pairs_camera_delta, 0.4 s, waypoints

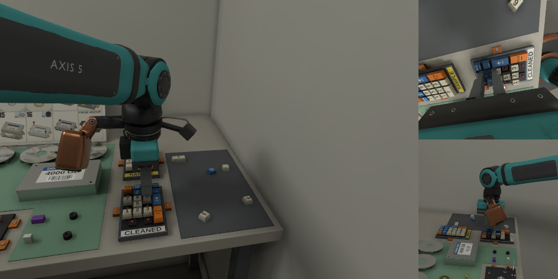R -132 98 550, -7 89 45, 24 45 -86, 17. Camera 379, 7 -89 -45

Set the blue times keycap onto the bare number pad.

position x=+0 y=+1 z=+0 rotation rx=+0.0 ry=+0.0 rz=-0.1 grip=+15
